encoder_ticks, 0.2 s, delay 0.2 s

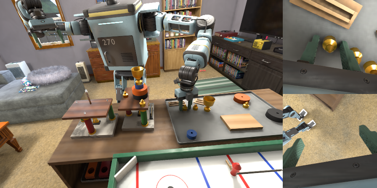R joints 110 66 -67 123 110 -98 0, 361 -266 1200, 13 22 -97, 88 -47 1, 110. L joints 84 73 -106 96 80 -58 51, 382 477 818, 0 0 -100, -42 91 0, 41. Torso joints 498. Base. Camera 1020 423 1301, -82 -25 -52, -23 97 -10
3297,2802,1288,3451,3296,935,2043,110,3009,2881,844,3136,2960,1390,2627,41,498,0,0,2048

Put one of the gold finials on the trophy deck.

3297,2802,1288,3451,3296,935,2043,110,3009,2881,843,3136,2960,1391,2627,24,498,0,0,2048
